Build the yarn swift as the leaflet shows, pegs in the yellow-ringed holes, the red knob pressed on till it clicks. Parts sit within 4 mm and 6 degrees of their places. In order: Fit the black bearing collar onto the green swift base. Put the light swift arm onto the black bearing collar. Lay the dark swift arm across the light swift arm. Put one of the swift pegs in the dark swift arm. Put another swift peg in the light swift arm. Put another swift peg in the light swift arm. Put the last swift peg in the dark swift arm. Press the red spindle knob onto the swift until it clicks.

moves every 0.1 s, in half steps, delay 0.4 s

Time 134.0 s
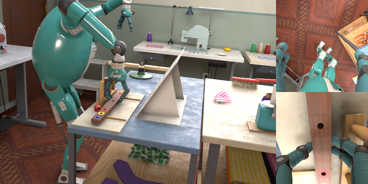C518 R480617582500600500403500525030t500476645i512523646m488523646e420518599 L479564820499600500563500422126t500575645i512426647m488426647e431535870

R500466500
hold
hold
hold
hold
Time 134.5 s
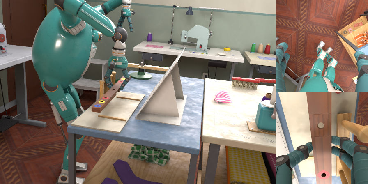C518 R480602582500600500403500525029t500476645i512523647m488523646e415512601 L479564820500600500563500422126t500575645i512426647m488426647e431535870

R504482511
R507466525
R510460547e488496502
R516462571
R522468588
R524472600
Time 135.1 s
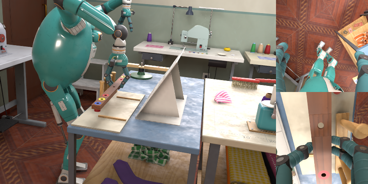C518 R480600583500600500403500525029t500476645i512523647m488523646e414512601 L479564820499600500563500422126t500575645i512426647m488426647e431535870

R525478608
R524482606
R524488606
R526490605501500502500
R525490608
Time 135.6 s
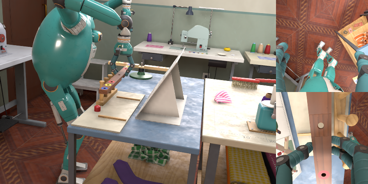C518 R485590603500600500403500525029t500476645i512523647m488523646e413511601 L479564820500600500563500422126t500575645i512426647m488426647e432535870

R525492608
R525494608
R525496608501498502500e592550514
R525498608
R525498608
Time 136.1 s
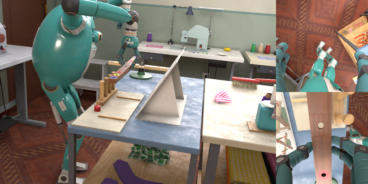C518 R491587632500600500403500525029t500476645i512523647m488523646e425518599 L479564820500600500563500422126t500575645i512426647m488426647e432535870

R525500608
R525502608
R525502608
R524502606
R523506607500498500500
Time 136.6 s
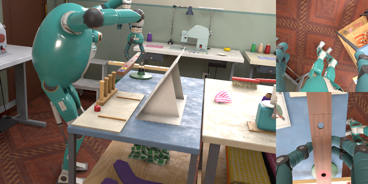C518 R498586661499600500403499524029t500476645i512523647m488523646e451532604 L479564820500600500563500422126t500575645i512426647m488426647e432535870

R524508606
R524508606e561510591
R524510606e553506592
R524514606
R521520603
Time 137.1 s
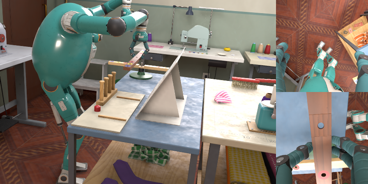C518 R505587690498600500403499524029t500476645i512523647m488523646e475541623 L479564820500600500563500422126t500575645i512426647m488426647e432535870

R520520586
R514524565
R509526537
R503524516
R499516504
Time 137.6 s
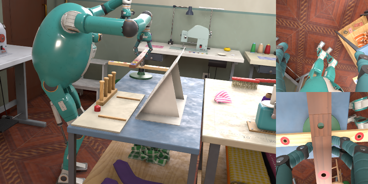C518 R512591719498600500403498524029t500476645i512523647m488523646e490544649 L479564820499600500563500422126t500575645i512426647m488426647e432535870

hold
hold
hold
R499506498499500498500
R497516499501500496500
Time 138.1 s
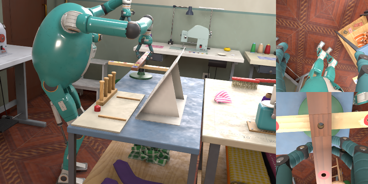C518 R514597729498600500403498524029t500476645i512523647m488523646e492548658 L479564820500600500563500422126t500575645i512426647m488426647e432535870

R498518501
R500512500t500525490i500478491
R500510500
R500510500
R500512500
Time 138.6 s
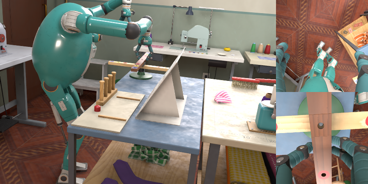C518 R514599729500600501403500524029t500476645i512523647m488523646e492549657 L479564820500600500563500422126t500575645i512426647m488426647e431535870

R500512500
R500514500
R500516500
R500518500498498501500
R500516500496498501500
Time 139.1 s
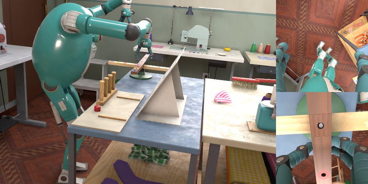C518 R514602729500600501403500524029t500476645i512523647m488523646e492551657 L479564820500600500563500422126t500575645i512426647m488426647e431535870

R500508500496500501500
R500502500
hold
hold
Rt500513496i500489496m500489497
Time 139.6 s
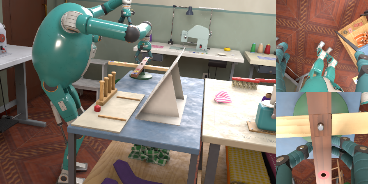C518 R514607729500600500403500523029t500476645i512523646m488523646e492553658 L479564820500600500563500422126t500575645i512426647m488426647e432535870

R500498500t500500501i500499500m500499500
R500494500t500499500i500501500m500501500
R500490500t500498500i500503500m500503500
R500480500t500497499i500504500m500504500
R499468498t500496500i500505500m500505500
R497454491t500496500
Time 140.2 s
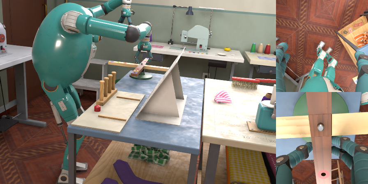C518 R514607729499600499403500523031t500475646i512524647m488523646e492553658 L479564820500600500563500422126t500575645i512426647m488426647e432535870

R491446475500502500500
R481452445500510500500
R469462418500516500500
R464472403500520500500
R463476401501524502500
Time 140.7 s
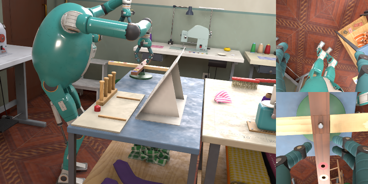C518 R513600728500600499403500523041t500470646i512529647m488529647e492549658 L479564820500600500563500422126t500575645i512426647m488426647e432535870

R464480403501528502500
R464484403499530503500
R463486401498530501500
R463486401500532500500
R463488401501534502500
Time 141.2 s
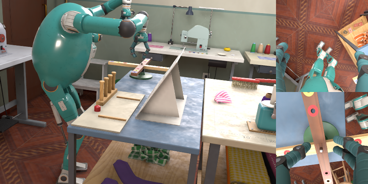C518 R505590707500600500407500538043t500469646i512530647m488530647e484544636 L479564820500600500563500422126t500575645i512426647m488426647e431535870

R463490401501534502500
R463490401498534501500
R463492401498532501500
R463494401500532500500
R463496401500532500500
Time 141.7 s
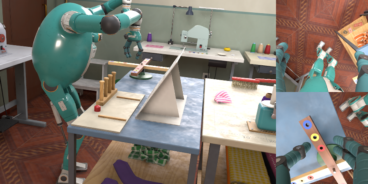C518 R496586682500600500421500561043t500469646i512530647m488530647e464537612 L479564820500600500563500422126t500575645i512426647m488426647e431535870

R463496401500530500500
R462500399500528500500
R464504398500524500500e401444514
R464508403500520500500
R470514420500514500500
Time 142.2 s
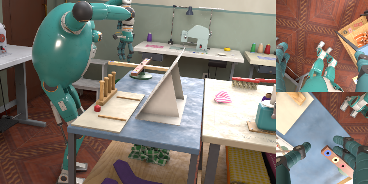C518 R485584652500600500446500584043t500469646i512530647m488530647e432522600 L479564820500600500563500422126t500575645i512426647m488426647e431535870

R476522436498508501500
R487526462498504501500
R494524483
R499514496
hold
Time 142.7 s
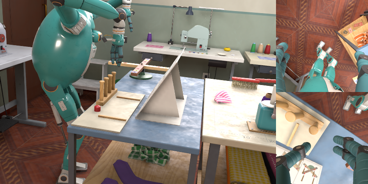C518 R475586627500600501464499593043t500469646i512530647m488530647e407508603 L479564820500600500563500422126t500575645i512426647m488426647e431535870

hold
R500524500t500504500i500495500m500496500
R498548501t500512500i500488500m500488500
R498552501t500512500i500488500m500488500
R499544498t500512500i500487500m500488500
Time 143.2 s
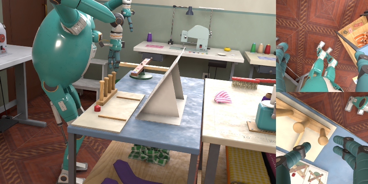C518 R473591621500600500466500594043t500469646i512530647m488530647e406506604 L479564820500600500563500422126t500575645i512426647m488426647e432535870

R500530500t500506500i500495500m500495500
R498516501t500505499i500496499m500496499
R498508501t500503500i500496500m500496500
R500502500t500504500i500495500m500495500
hold
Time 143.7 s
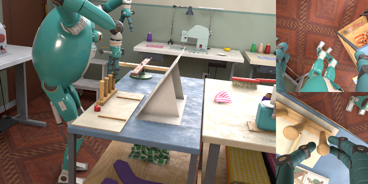C518 R473601621500600500466500594020t500481646i512518647m488519647e410508603 L479564820500600500563500422126t500575645i512426647m488426647e432535870

Rt500503499i500498499m500498499
Rt500508496i500495497m500495497
Rt500512494i500492496m500492496
hold
hold
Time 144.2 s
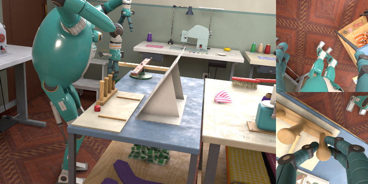C518 R473603621500600500466500594010t500486646i512513647m488513647e411509602 L479564820500600500563500422126t500575645i512426647m488426647e432535870

Rt500511496i500491497m500491497
R500498500
R500492500
R500482500
R500468500
R500458500e480496503
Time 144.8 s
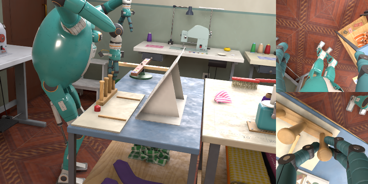C518 R473603621500600500466500594007t500488644i512512646m488513646e411509602 L479564820500600500563500422126t500575645i512426647m488426647e432535870

R500454500
R500456500
R502472499
hold
hold
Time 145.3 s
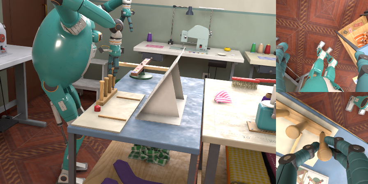C518 R473596621500600500466500594007t500488645i512512646m488513646e408508603 L479564820500600500563500422126t500575645i512426647m488426647e432535870

hold
R505488515
R512476534
R520474557500498500500
R526476574500494500500
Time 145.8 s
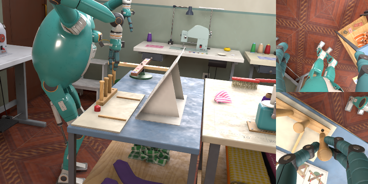C518 R473590621500600500466500594007t500488645i512512646m488513646e405507604 L479564820500600500563500422126t500575645i512426647m488426647e432535870

R532478591500492500500
R535480600503492501500
R538482601503492501500
R538484601502492499500
R536486604502490499500e624562520
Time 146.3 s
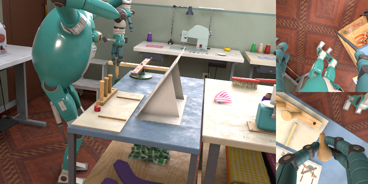C518 R477585633500600500464500593007t500488645i512512646m488513646e412510602 L479564820500600500563500422126t500575645i512426647m488426647e432535870

R537488606500488500500e628552538
R537488606500488500500e625546554
R536490604502488499500
R535492604502488499500
R535492604502488499500
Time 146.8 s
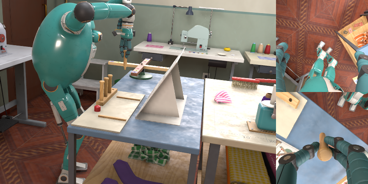C518 R487580660500600501457499590007t500488645i512512646m488513646e441526601 L479564820500600500563500422126t500575645i512426647m488426647e432535870

R536492604502488499500
R536494604502488499500e570494590
R537494606502488499500e560480591
R536494604502488499500e550484595
R536496602502488499500
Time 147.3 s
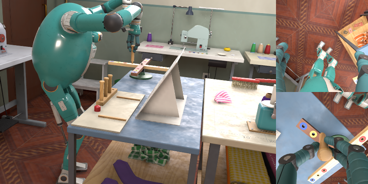C518 R497577689500600501447499585007t500488645i512512646m488513646e472536620 L479564820500600500563500422126t500575645i512426647m488426647e432535870

R536498602502490499500
R536504604502490499500
R536502604502490499500
R536506602501492497500
R535510600501494497500
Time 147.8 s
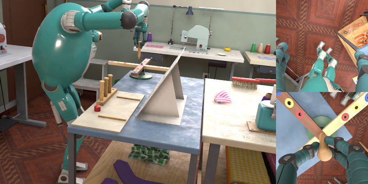C518 R507575717499600502437498578007t500488645i512512646m488513646e488534646 L479563820500600500563500422126t500575645i512426647m488426647e431535870

R530514585
R523518566502498499500
R515524537
R506524517
R501514504
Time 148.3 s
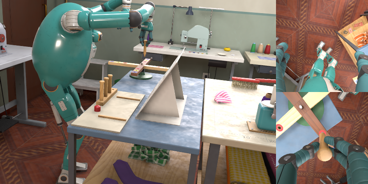C518 R517577746498600502431497573007t500488645i512512646m488513646e494534675 L479564820500600500563500422126t500575645i512426647m488426647e432535870

R500504500
hold
hold
R503510501
R503518503499500503500
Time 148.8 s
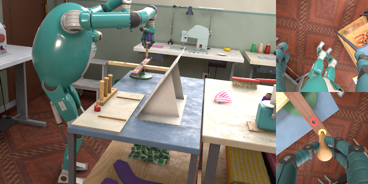C518 R520582756498600503431497572007t500488645i512512646m488513646e493536686 L479564820500600500563500422126t500575645i512426647m488426647e431535870

R501518504
R501512502
R500510500
R500510500
R498512501
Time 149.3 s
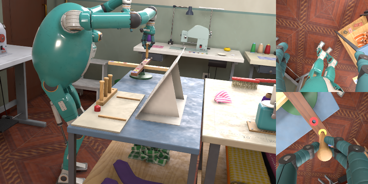C518 R521584756498600503431496572007t500488645i512512646m488513646e493537686 L479564820500600500563500422126t500575645i512426647m488426647e431535870

R498514501
R500514500
R500512500
hold
R500502500
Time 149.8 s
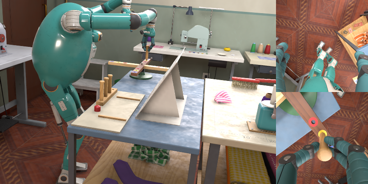C518 R521587756497600503431496572007t500488645i512512646m488513646e493538686 L479564820500600500563500422126t500575645i512426647m488426647e431535870

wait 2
R500498500t500505497i500495498m500496498
Rt500501500i500499500m500499500
R500494500t500498500i500502500m500502500
R500490500t500498500i500503500m500503500
R500480500t500497500i500504500m500504500
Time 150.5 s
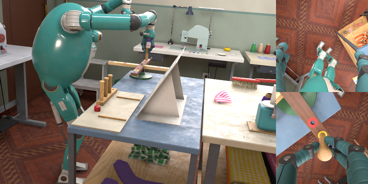C518 R521590756497600503431496572007t500488645i512512646m488513646e493540686 L479564820500600500563500422126t500575645i512426647m488426647e431535870

R500468500t500492500i500508500m500508500
R499450498t500487500i500513500m500512500
R496440489i500511500
R486452454
R473470418500502500500t500497500
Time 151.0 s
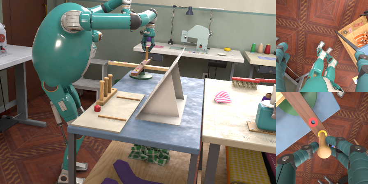C518 R521587756497600503431496572014t500484645i512516647m488516646e493538686 L479564820500600500563500422126t500575645i512426647m488426647e431535870

R469486399500506500500
R467492399500508500500
R465496400498508501500e484492395
R465498400499508503500e474480397
R465500400499508503500
